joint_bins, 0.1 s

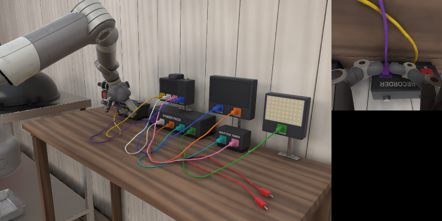R joints 16 60 59 89 -95 57 -37, 745 238 34, 42 7 -90, -4 100 6, 9, tips 0 -19 157, 30 126 155, 0 14 159, -30 126 156. Torso joints 722. Base. Camera -51 -783 392, 70 67 -25, 69 -72 0

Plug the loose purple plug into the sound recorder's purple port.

127 129 128 127 128 128 127 0 128 128 128 128 128 128 128 128 128 128 128 128 128 128 128 128
